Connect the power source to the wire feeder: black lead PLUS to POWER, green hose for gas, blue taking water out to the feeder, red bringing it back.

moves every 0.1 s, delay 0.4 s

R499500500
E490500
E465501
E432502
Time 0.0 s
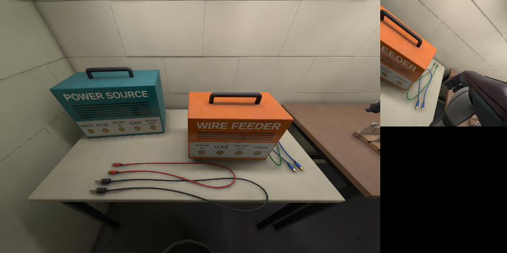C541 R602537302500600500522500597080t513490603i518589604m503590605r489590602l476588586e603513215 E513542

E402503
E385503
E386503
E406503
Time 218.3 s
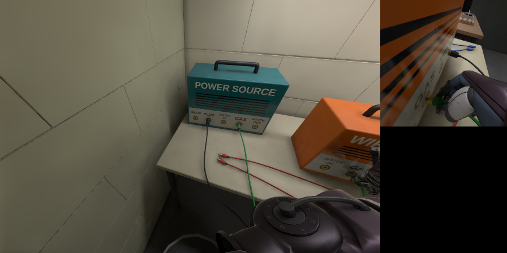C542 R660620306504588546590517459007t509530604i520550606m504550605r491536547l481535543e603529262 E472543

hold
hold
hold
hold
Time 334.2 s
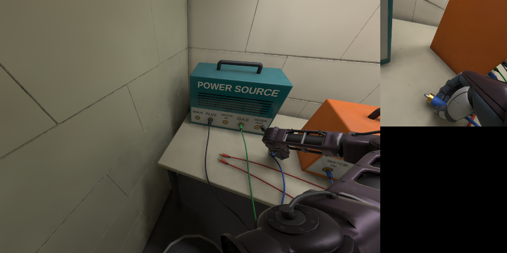C542 R600627344497598521600504497010t512528604i520550606m505551605r492534551l483533547e601549285 E476543

R490494530510508525500r499501498l500501499
R490504528510509524500
R490509526510509522500
R491512522508508519500
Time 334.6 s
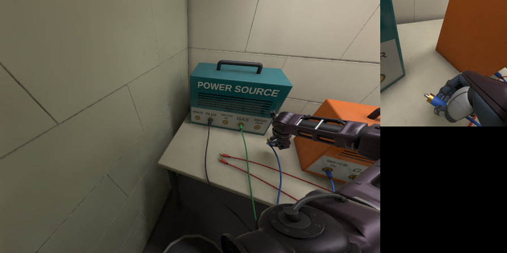C542 R596617353474591531595530491010t511528605i520550606m505551605r492533549l483533545e602544282 E476543

R493511516507506514500m500490495r500501499l500501499
R495510510505504509500
R497506506503503505500
R498503502
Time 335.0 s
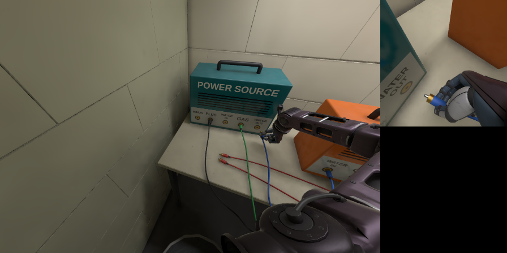C542 R592618365451573547579560487010t511528605i520550606m505551605r491534548l482534544e601547284 E476543

hold
R500499499500500500500
hold
hold
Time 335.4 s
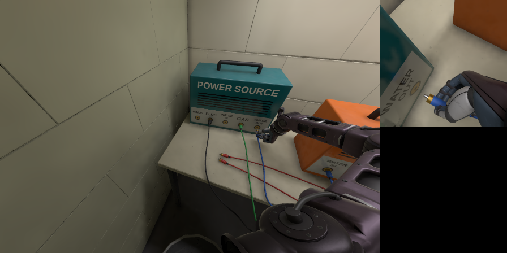C542 R590621370446564555570571487010t511528605i520550606m506551605r492535547l482535543e600550286 E476543

hold
hold
R498500499
R497500499
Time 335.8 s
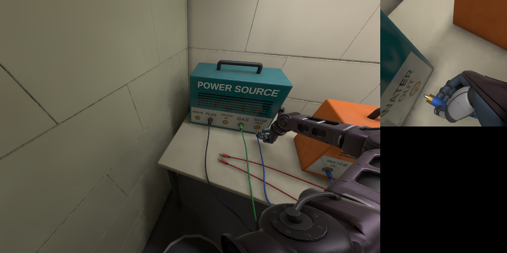C542 R590621370446564555569571487010t511528605i520550606m506551605r492535547l482535543e600550286 E476543

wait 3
R500500503499504500500
R500500506498508500500
R500500509498509500500
R500500510499508500500
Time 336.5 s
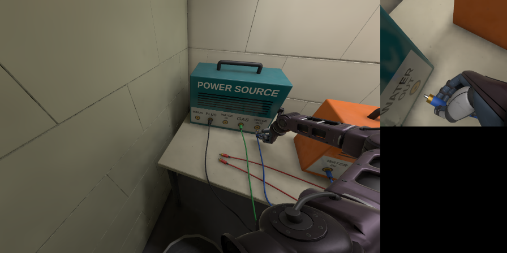C542 R590621370446564555570571487010t511528605i520550606m506551605r492535547l482535543e600550286 E476543

R501500510500505500500
R501500509500502500500
R501499506
R500499504
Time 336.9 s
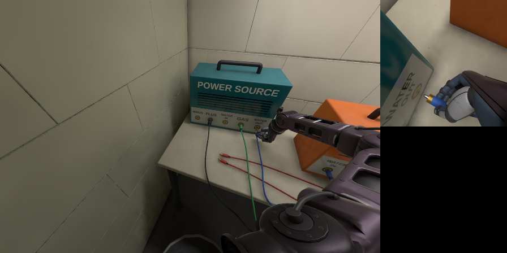C542 R590622372450565558568570480010t511528605i520550606m506551605r492535547l482535543e599552288 E476543

hold
R500498501t506521492i499488496m499489495r500501500
R502497500
R503496500
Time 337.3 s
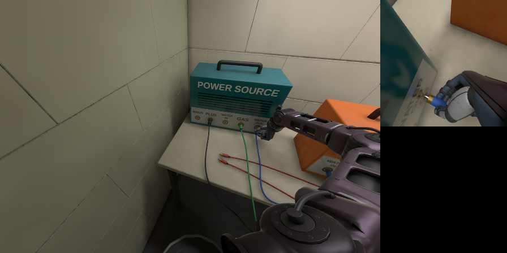C542 R591622376453565559567570476010t511528604i520550606m506551605r492535547l482535543e597555291 E476543

R503495500
R503495500
hold
R500499501
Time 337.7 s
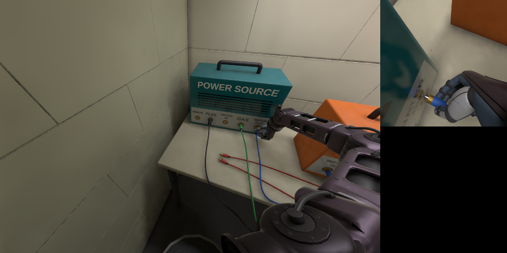C542 R592622376453565559567570476010t511528604i521550606m506551605r492536547l482535543e597555291 E476543

Rt507521492i497490496
hold
R499499501
hold
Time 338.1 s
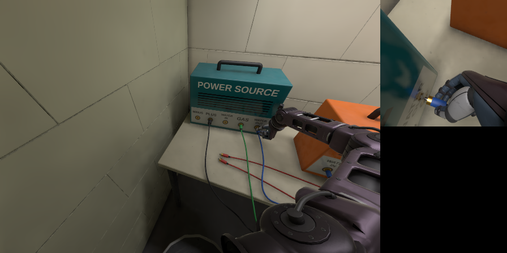C542 R593620376453565559567570476009t510528604i522549606m506551605r492536547l482535543e598554291 E476543

hold
R497497505t510534482i496483492m499483490r500500501
R495496510t512546466i494475486m498475484
R495496513t513548462i492474485m500475483
R495498515m502476485r500500499
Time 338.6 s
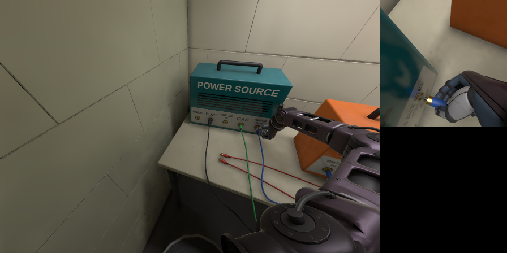C542 R593621376453565559567570476010t510528604i521549606m505551605r492536547l482535543e598554291 E476543

R495499517i493473485m500475484
R494500517t511546463i493472484m500476485
R494499516
R494500513
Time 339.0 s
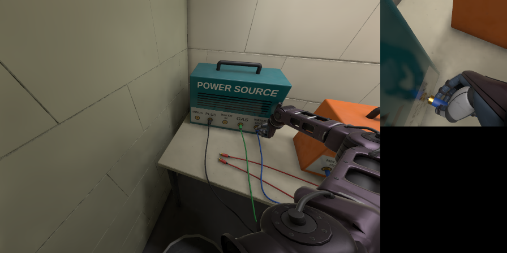C542 R592620378453566559567570475008t510529604i521549605m504551604r492536548l482535543e596556293 E476543

R494501504
R494501497
R494501497
hold
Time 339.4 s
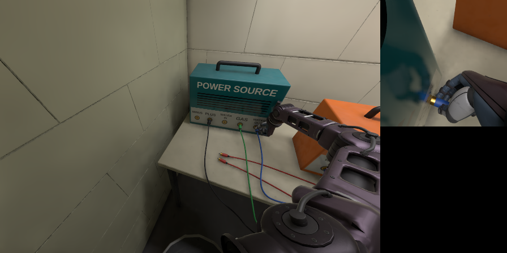C542 R592619381454566559567570474007t505532602i520550606m504553605r492536547l482535543e594558297 E476543

hold
R495500499t513543468i494473485m499475485
R497499498t510538475i494476488m499478488r500501500
Rt509532482i495480491m499482490
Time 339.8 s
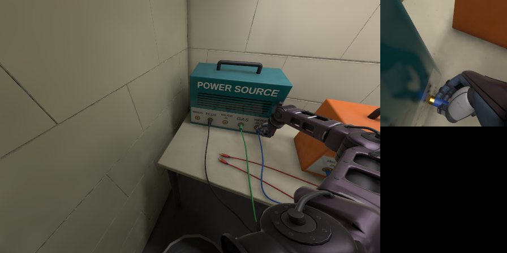C542 R593620378454565560567570475007t507531603i521550606m505553605r492536547l482535543e596556292 E476543

R498499498t508529486i496482493m500484492
Rt507526488i495485494m499485493
Rt506524489i495486494m498486493
Rt505523490m498487494
Rt506522490i497486494
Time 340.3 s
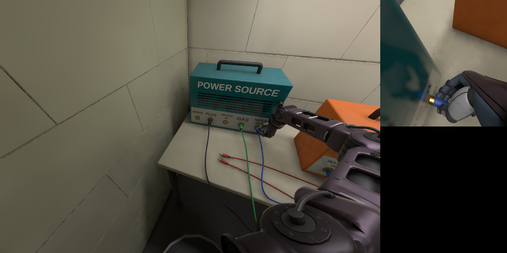C542 R593619378453565560567570476007t508531603i522549606m505553606r492536547l482535543e597555291 E476543

Rt505521491i496487495m499488494
R497500498t502511496i498494498m499494497
Rt499500500i501500500m499500500
Rt500498500i501502500m500502500
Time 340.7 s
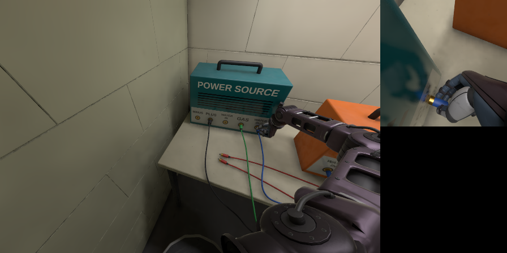C542 R593619378453565560567570476008t508530603i521550606m505553606r492537547l482535543e597555291 E476543

Rt500496500i500504500m500504500
Rt501493500i500507499m500507499r500500501l500500501
Rt503493500i499506499m500505499r500498505l501498502
R500499499t504496501i498503500m500500499r500499503l500498504
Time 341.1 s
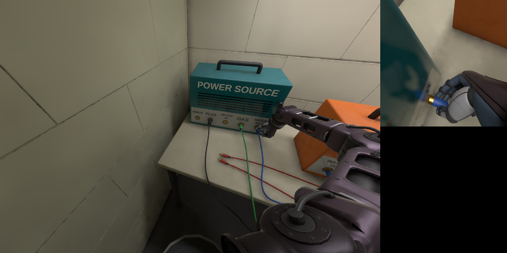C542 R593619378453565560567570476011t508529604i522551606m505554606r492537547l482535543e597555292 E476543

Ri498500500m500497500r500498505l500499503
R500496497r500499504l500500502
R501491495t501500500l500501503
R499486492499497499500
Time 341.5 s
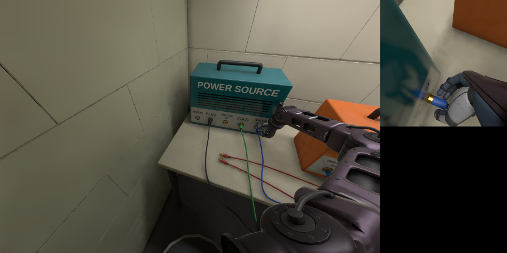C542 R593620377453565560567570476024t510522604i522558605m505560605r492535550l482534544e597555292 E476543

R493485490499492498500r500500502
R483487490498485496500l501499502
R471491492497479493500
R462495493497475491500
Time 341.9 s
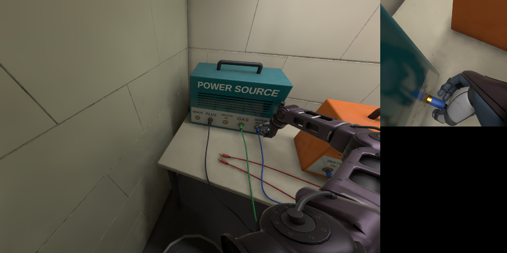C542 R593617376453565559567570476023t512522605i520557605m505557605r492534554l482533548e598554291 E476543

R456498493497472490500
R453500493498470490500
R451500494499470490500
R451500494500470490500
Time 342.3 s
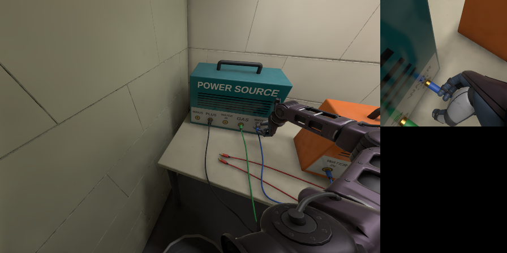C542 R585613372446571545576564491023t512522604i520557605m505557605r492534556l482533550e599551289 E476543

R450500493501470489500
R450500492502470489500
R451500492503470490500e489510514
R450500492504470490500e488507515
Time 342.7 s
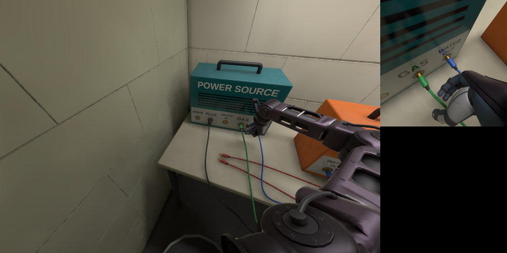C542 R566613369443580520582553522023t512522604i520557605m505557605r492534556l483533550e597554292 E476543

R450500492505470491500e486508516
R450500492506470491500e484513516
R450500491507471492500e484513515
R450500491508471493500
